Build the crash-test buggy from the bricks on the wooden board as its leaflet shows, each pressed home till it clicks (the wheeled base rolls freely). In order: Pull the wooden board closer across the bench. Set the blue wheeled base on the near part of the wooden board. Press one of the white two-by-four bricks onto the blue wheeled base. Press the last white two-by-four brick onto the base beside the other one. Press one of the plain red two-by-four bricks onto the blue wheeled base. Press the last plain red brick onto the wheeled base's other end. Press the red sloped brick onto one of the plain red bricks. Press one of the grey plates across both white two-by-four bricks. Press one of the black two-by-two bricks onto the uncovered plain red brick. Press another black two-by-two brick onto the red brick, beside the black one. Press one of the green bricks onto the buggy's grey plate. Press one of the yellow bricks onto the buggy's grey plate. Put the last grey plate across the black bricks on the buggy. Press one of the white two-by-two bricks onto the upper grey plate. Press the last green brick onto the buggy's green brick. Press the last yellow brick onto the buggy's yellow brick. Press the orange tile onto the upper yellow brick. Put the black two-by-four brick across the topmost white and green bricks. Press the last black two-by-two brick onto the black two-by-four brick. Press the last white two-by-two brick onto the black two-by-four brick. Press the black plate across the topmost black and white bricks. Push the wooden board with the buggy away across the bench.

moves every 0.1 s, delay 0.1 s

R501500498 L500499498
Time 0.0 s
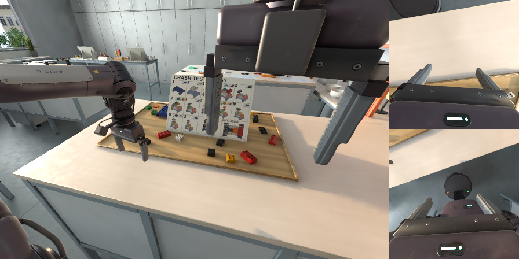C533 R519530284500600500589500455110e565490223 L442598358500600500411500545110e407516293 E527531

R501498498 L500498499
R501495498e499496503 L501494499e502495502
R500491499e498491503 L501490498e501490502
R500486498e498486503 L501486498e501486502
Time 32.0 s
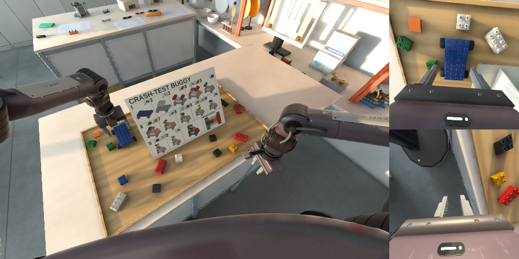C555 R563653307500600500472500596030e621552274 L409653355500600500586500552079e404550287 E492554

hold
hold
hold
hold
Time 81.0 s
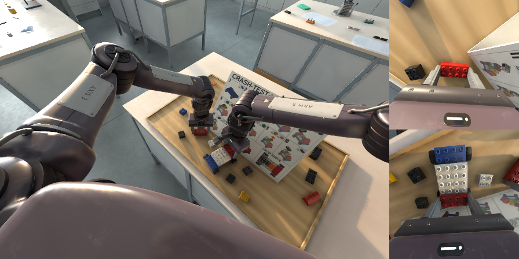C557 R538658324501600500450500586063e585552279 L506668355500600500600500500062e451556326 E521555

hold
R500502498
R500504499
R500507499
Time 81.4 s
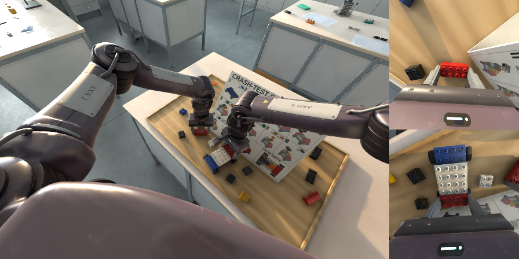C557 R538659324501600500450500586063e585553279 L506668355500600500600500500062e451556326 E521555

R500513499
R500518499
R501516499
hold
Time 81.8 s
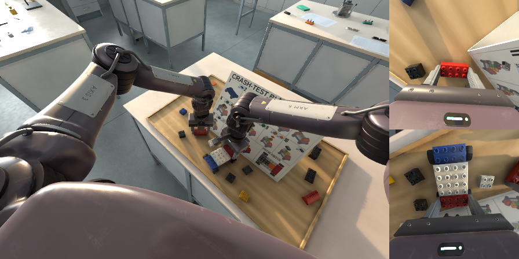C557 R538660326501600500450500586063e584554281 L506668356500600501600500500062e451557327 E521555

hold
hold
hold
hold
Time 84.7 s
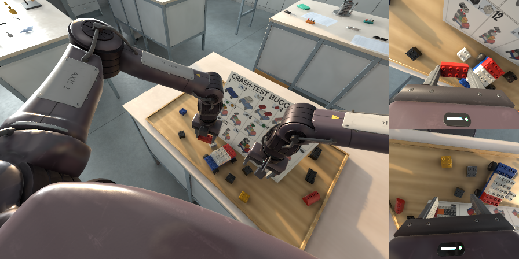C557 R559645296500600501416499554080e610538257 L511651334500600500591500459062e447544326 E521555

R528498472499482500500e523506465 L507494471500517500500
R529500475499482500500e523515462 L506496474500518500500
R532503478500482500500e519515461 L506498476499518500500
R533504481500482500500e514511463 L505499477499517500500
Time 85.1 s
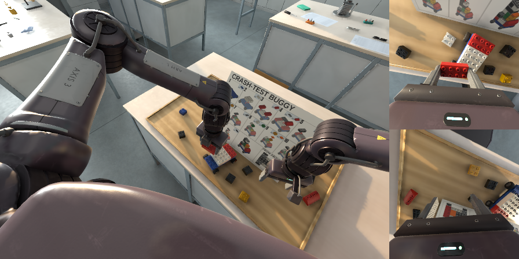C557 R572644284500600500404500528080e621540241 L515648322500600501577500436062e451541326 E521555

R534505484500482500500e511512464 L504502480500515500500
R535506487500482499500e509513466 L503505483500513500500
R536509490500482499500e506510472 L501508488500511500500
R537512493500482500500e504511475 L500508494500509500500
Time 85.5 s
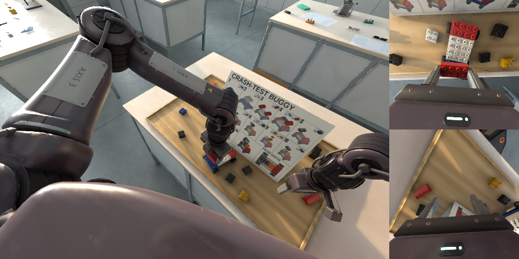C557 R587646277500600500400500501080e626544224 L517649313500600500559500420062e456540326 E521555

R539513497500482500500 L499506498500506500500
R539513499500482499500 L499505499500503500500
R534512501500484499500e501507494
R528512502500487500500e501508498 L498500499500501499500
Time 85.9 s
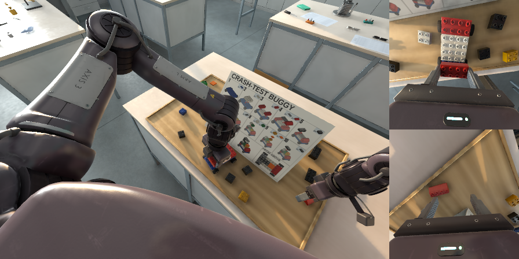C557 R605652276500600500403500474080e627548214 L517652312499600500551500414062e458541325 E521555

R520509502500491500500
R513505501501495499500 L498499499500500500500
R505501500501497499500
hold
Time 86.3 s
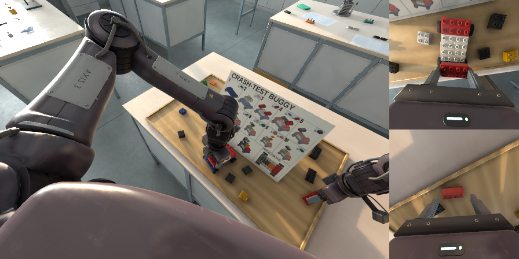C557 R615656277500600500408500460080e627550213 L517652312500600500551500414062e457541325 E521555

R499499500
hold
hold
hold
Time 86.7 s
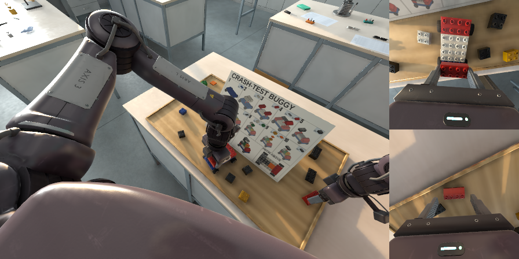C557 R615656277500600500409500459080e628550213 L517652312500600500551500414062e457541325 E521555

R497499499 L498500500
R496499500 L497500500
hold
hold
L499499500
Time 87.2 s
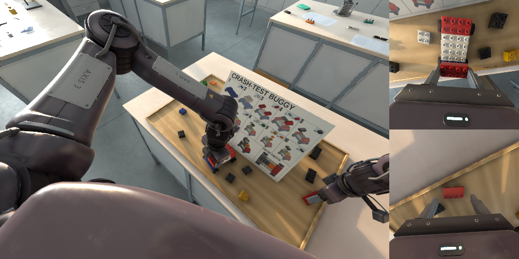C557 R615656277500600501409500459080e628550213 L517652312500600500551500414062e457541325 E521555

hold
R499502499
R501510499500501500500
R501516499
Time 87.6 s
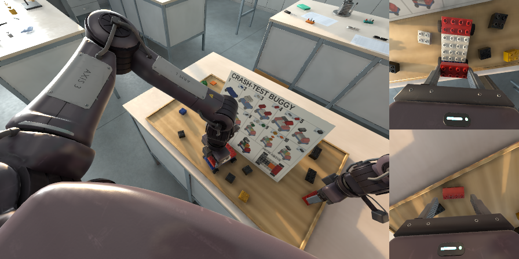C557 R615657277500600501409500459080e628550214 L517652312500600500551500414062e457541326 E521555

R501517499
R500516499
R499513499
R499509499500500500471
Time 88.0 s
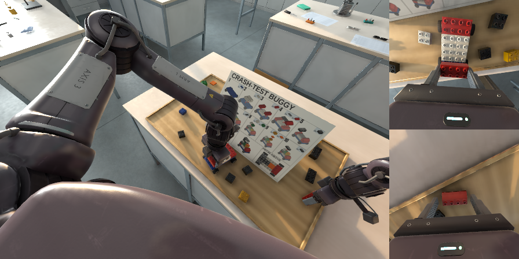C557 R615665277500600500408500460080e627552216 L517652312500600500551500414062e457541325 E521555

R499504500
R498501500
hold
R499499499
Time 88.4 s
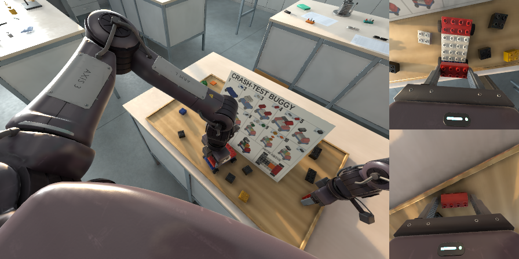C557 R615667277500600500408500460076e627553218 L517652312500600500551500414062e457541325 E521555

hold
hold
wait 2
L496503500
L494507500
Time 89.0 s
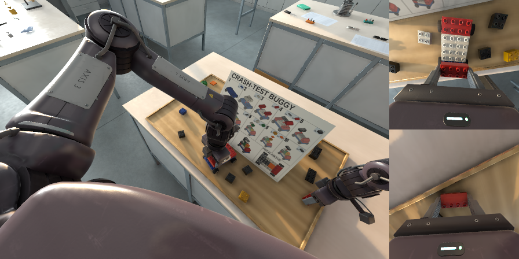C557 R615667277500600500408500460063e627553218 L517652312500600500551500414062e457541325 E521555

L495509500
L497509500
L499508499
L499506499
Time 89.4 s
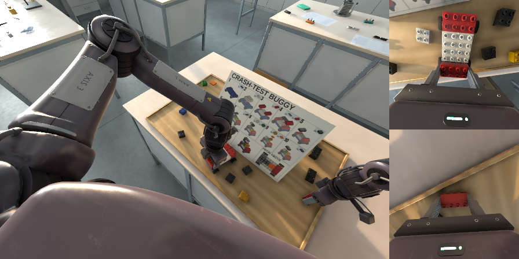C557 R615667277500600500408500460063e627553218 L516656312500600500551500414062e457543326 E521555

hold
hold
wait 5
L500500500
L501501500
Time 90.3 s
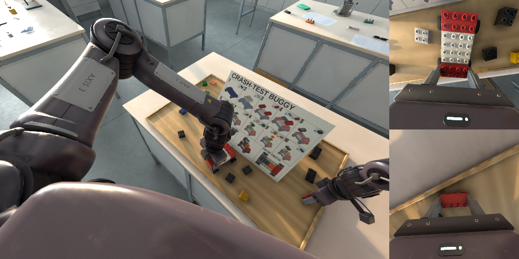C557 R615667277500600500408500460063e627553218 L516658312500600500551500414062e457545326 E521555

L501501500
L500501500
L499502500
L499503500
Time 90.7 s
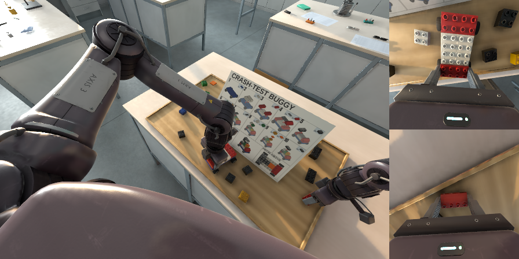C557 R615667277500600500408500460063e627553218 L516658313500600500551500414062e458545326 E521555

L499504499
L498507499
L497513499
L497517498
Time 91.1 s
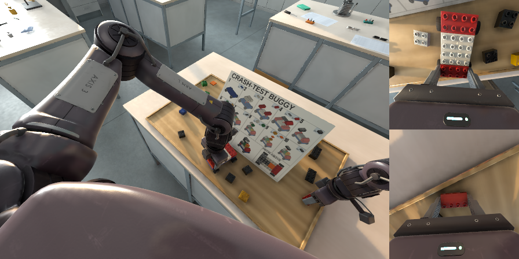C557 R616667277500600500408500460063e627553218 L517659313500600500551500414062e458546326 E521555

L497516498
hold
hold
hold
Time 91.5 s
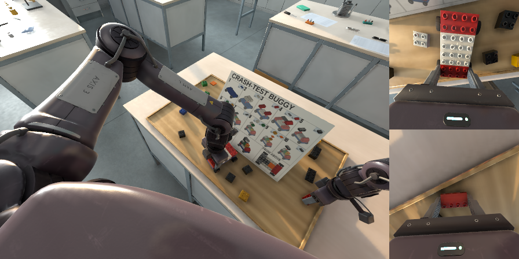C556 R616668278500600500408500460063e628554220 L518660314501600501551500414063e459547327 E521555

L497508498
L498502499498501500511
L499500500
L499499499
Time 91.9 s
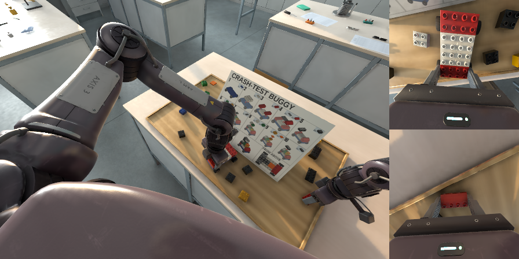C557 R616667277500600500408500460063e627553219 L518660314500600501550501413063e459546326 E521555

hold
hold
hold
L498499499
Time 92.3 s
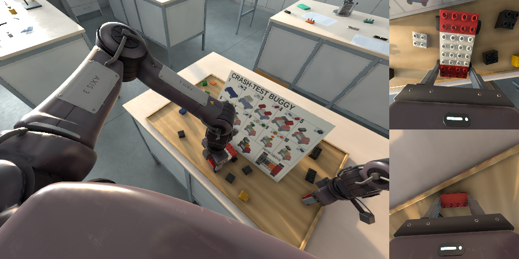C557 R615667277500600500408500460063e627553218 L517660313500600500550500413074e459546326 E521555

hold
hold
R499489500 L499488499
R497478499500501500500 L496477499
R490472498500503500500 L487471499e485479500
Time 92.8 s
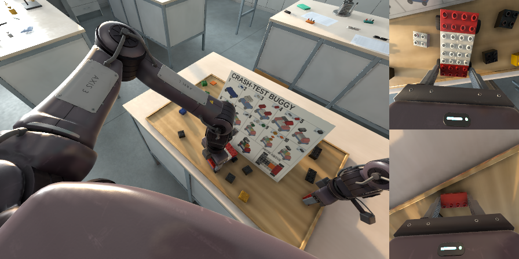C557 R615666277500600500408500460063e627553217 L517658313500600500550500413074e458545325 E521555

R481472498500506500500 L475471498
R468477499500511499500 L463475499
R458483499499516499500 L454480499
R457487500499518500500 L451482499
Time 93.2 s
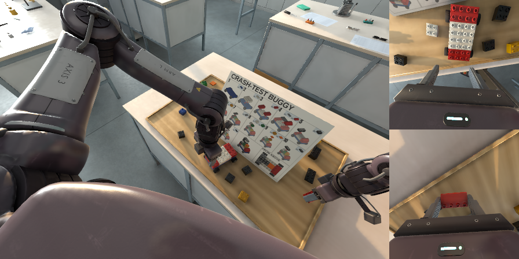C557 R607655277500600501405500470063e627551214 L507646313500600500550500413074e446537326 E521555

R461490501500518501500 L451483498
R463492503500518501500 L452483498e446498484
R463492505500518500500e496497529 L454483498e446502480
R461493509500517500500 L460485498e454503479
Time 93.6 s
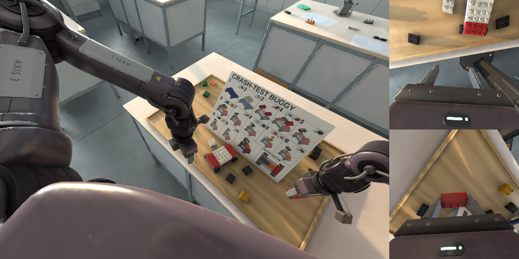C557 R591650277500600500400500497063e627551221 L487638312500600500550500413074e423533320 E521555

R459494513500517500500 L467488498e466503481
R456496516500518500500 L476492499e476502485
R454497520500518500500 L485495500
R455498521500517501500 L493498500
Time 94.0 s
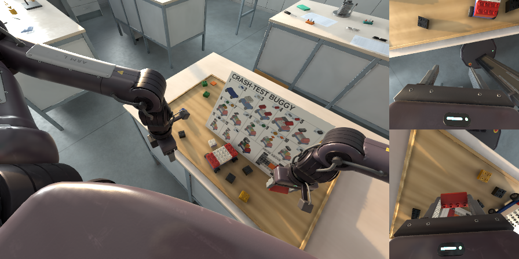C557 R573648283500600500403500523063e623550238 L473633312500600500550500413074e405534311 E521555

R455498522500516501500e472504546 L498499499
R455498523500515500500e468495547
R456499523501516500500e464495544
R457499523501517500500e465501536
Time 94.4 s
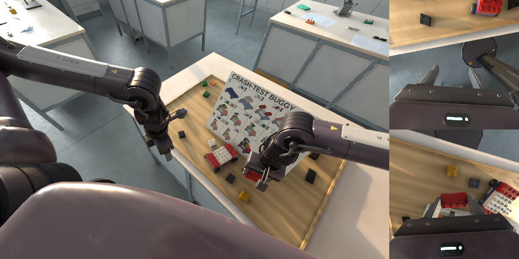C557 R553647293500600500411500546063e611551259 L471633312500600500550500413074e403534309 E521555

R458499523500517500500e462497533
R459499523500517501500e461497531
R460499524501518500500
R463500521501517500500
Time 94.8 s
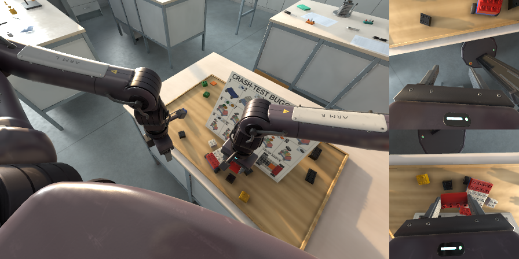C557 R534648304500600500426500568063e595550274 L471633312500600500550500413074e404535310 E521555

R467501518501514501500e465503517 Le501500500
R477505512500512501500e473497513
R487508507500510500500e481501507
R494508503501506500500
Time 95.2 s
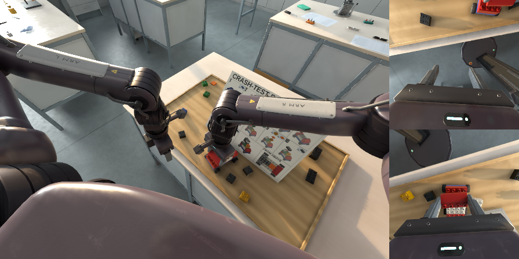C557 R520648312500600500444500583063e580551281 L471632312500600500550500413074e404534309 E521555

R499508500501504500500
hold
hold
hold
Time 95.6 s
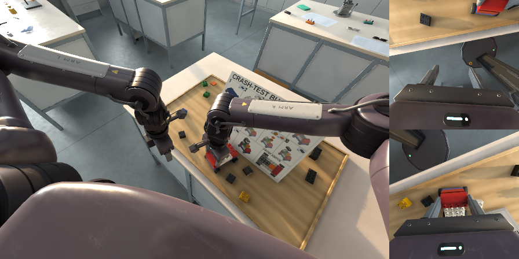C557 R518652314500600500450500586063e578553282 L471633312500600500550500413074e404534310 E521555

hold
hold
L501499498
R503500498 L502499497
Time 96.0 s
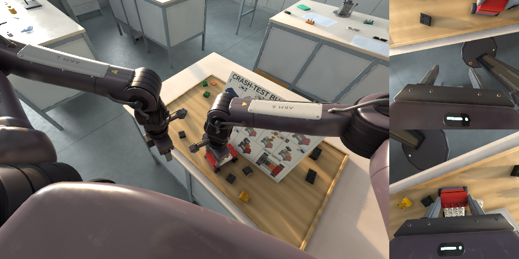C557 R518652314500600500450500586063e578553282 L471633312500600500550500413074e404534309 E521555

hold
L502499498
R500499498 L501499499
hold
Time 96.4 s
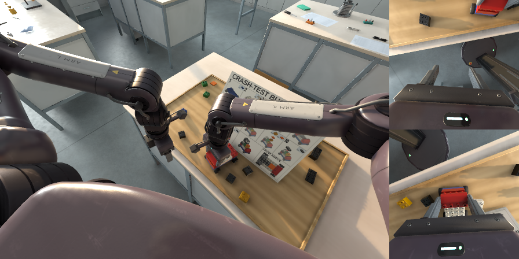C557 R519652314500600500450500586063e578553282 L472633312500600500550500413074e405534310 E521555

R500500498
R502503498500501500500
R502505497
hold
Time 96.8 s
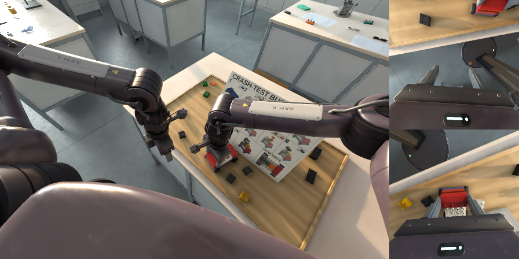C557 R519653313500600500450500587063e578554282 L471633312500600500550500413074e405534310 E521555

R501501498
hold
hold
hold
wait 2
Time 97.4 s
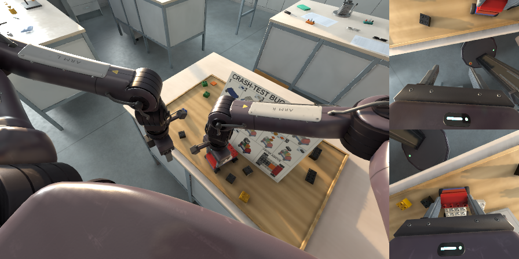C557 R519654313500600500450500587063e578554282 L471633312500600500550500413074e405534310 E521555

hold
R501500499
R501501499500499500500
R500503499
R500505499
R500507499
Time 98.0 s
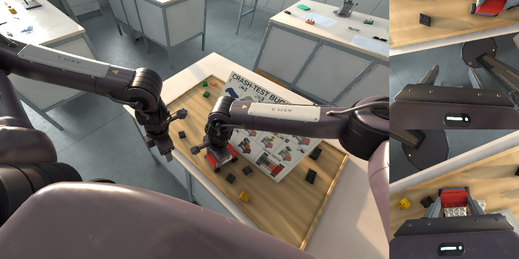C557 R519655313500600500450500586063e578555282 L471633312500600500550500413074e405534310 E521555

R501512499
R501517499
R501515499
hold
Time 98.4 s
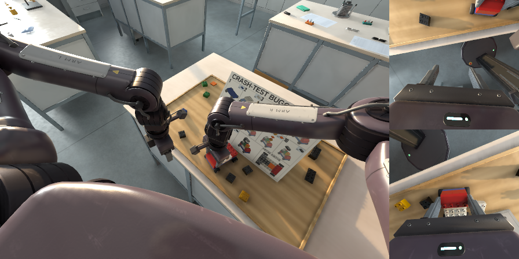C556 R519656314500600500450500586063e578556283 L472633312500600500550500413074e405534311 E521555

hold
R501508500
R500502500500500500511
R499500500
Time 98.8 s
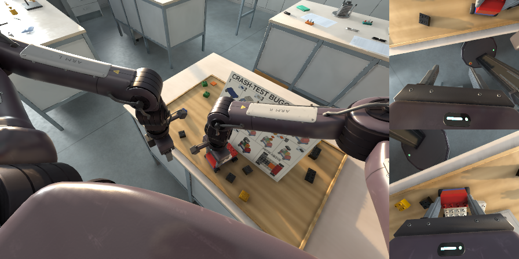C557 R519656314501600500450500586063e577556283 L472633313500600500550500413074e405534311 E521555

hold
R499499499
R500499498
hold
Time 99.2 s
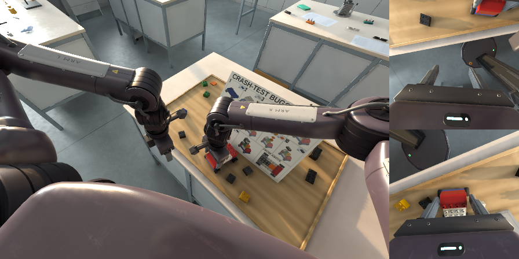C557 R518655313501600500450500586074e577555282 L471633312500600500550500413074e404534309 E521555

hold
hold
hold
hold
hold
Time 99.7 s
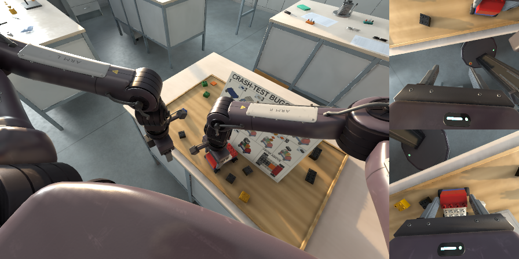C557 R519655313501600500450500586074e577555282 L471633312500600500550500413074e404534310 E521555

R500491498
R502482498
R508477496
R514477493e513479495
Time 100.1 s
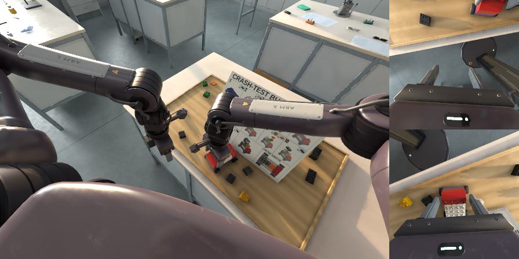C557 R519650313501600500450500586074e578553282 L471633312500600500550500413074e405534310 E521555

R518482491500499501500e516475493
R519488490e516482492
R516493492
R510497494
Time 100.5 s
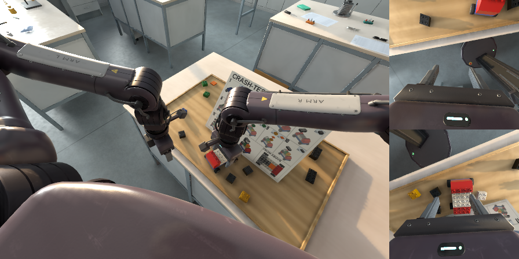C557 R526643310500600500449500586074e585544279 L471632312500600500550500413074e404534310 E521555

R505498497
hold
hold
hold
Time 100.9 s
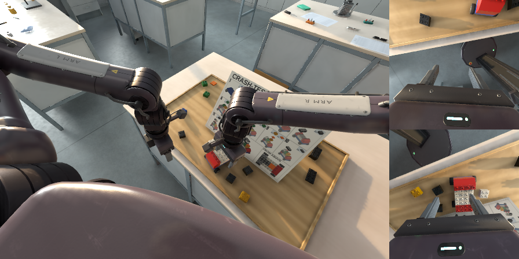C557 R528643309500600500449500586074e588543277 L471632312500600500550500413074e404534310 E521555

E498500
E483501
E454503
E421505
E391507
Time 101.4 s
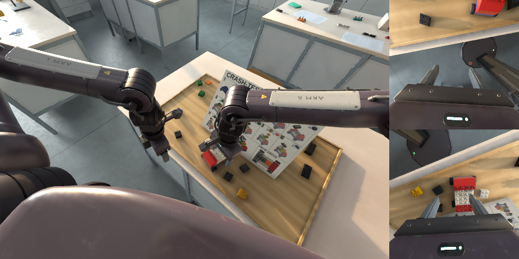C557 R522643311500600500443500582074e584543283 L466632310500600500556500417074e399534303 E517556

E374508
E371509
E384508
E410506
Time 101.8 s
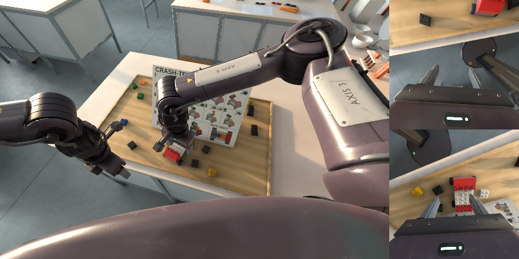C559 R479642313500600500410500544074e547542318 L430632284500600500589500454074e375533246 E488558

E445504
hold
hold
hold
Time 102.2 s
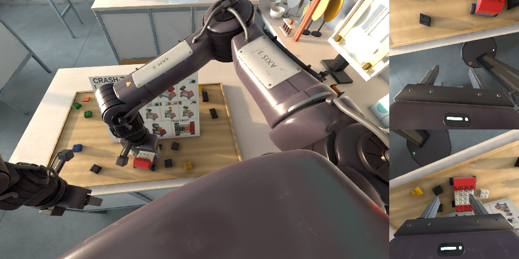C560 R454641303500600500401500515074e517542329 L417631260500600500599500484074e376532207 E470559

hold
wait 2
B500500501
B501501508
B504503522
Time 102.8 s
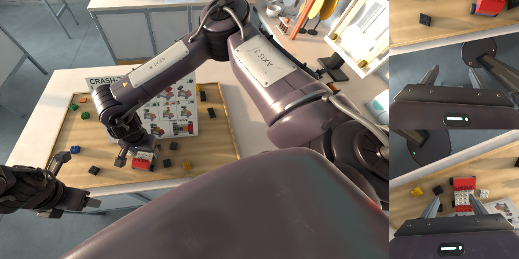C560 R454641302500600500401500514074e516542329 L416631259500600500599500485074e376532206 E470559

B506505539
B508506552
B510507561
B511509567
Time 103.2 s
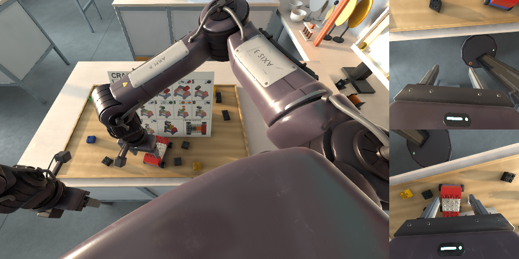C560 R453641302500600500401500514074e519542328 L416631259500600500599500485074e376532208 E470559

B510509568
B509508565
B509507558
B507506548
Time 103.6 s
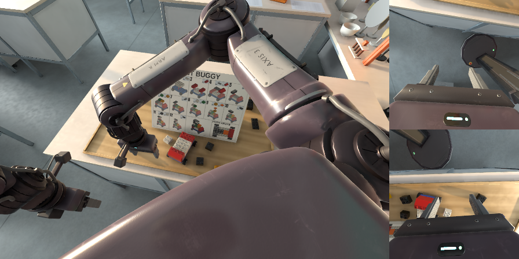C560 R454641302500600500401500514074e520542328 L417631259500600500599500485074e377533208 E470559

B505504534
B503502518
hold
hold
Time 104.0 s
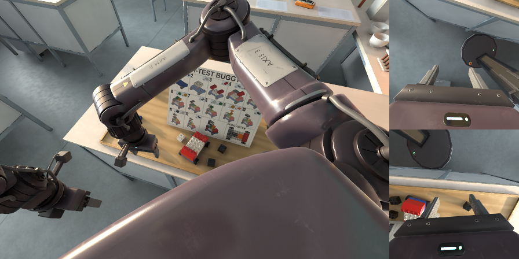C560 R454641302500600500401500514074e517542329 L417631260500600500599500485074e377532206 E470559

hold
hold
hold
hold
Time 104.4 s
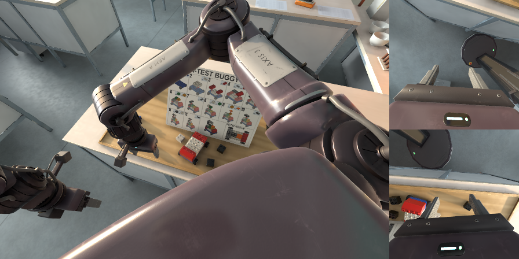C560 R454641302500600500401500514074e516542329 L416631259500600500599500485074e376532206 E470559

hold
hold
hold
R503489506500500500468
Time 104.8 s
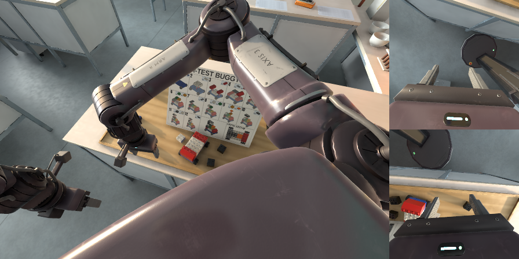C560 R454641302500600500401500514074e516542329 L416631259500600500599500485074e376532206 E470559

R505478514
R507468522e515475502
R509461527e518466500
R511458530e521468499
